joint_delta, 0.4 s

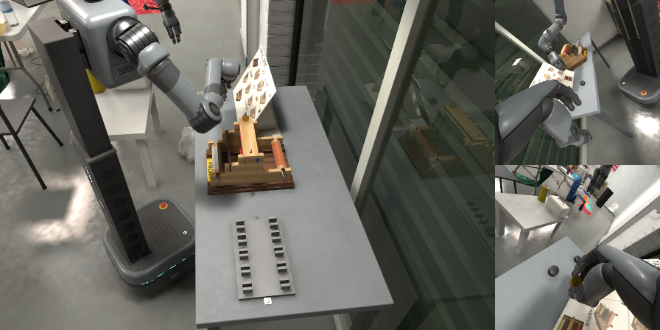R joints 17 41 -44 112 52 -56 -19, 476 -68 166, 2 0 -100, 38 93 1, 18, tips 16 29 123, 25 64 124, 6 64 124, -14 43 57. L joints 34 73 -40 73 122 -83 -104, 517 416 247, 8 -9 -99, 16 98 -8, 52, tips 17 -12 124, 27 -81 125, 6 -81 125, -13 -40 66. Torso joints 849. Base. Camera -321 -1236 1105, 45 56 -70, 78 -63 0

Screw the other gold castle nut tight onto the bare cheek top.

R412646614640590485501485t503522492i499488496m500489495r500500500 L499501500502500501500499t500500500i500500500m500500500r500500499 B500500500
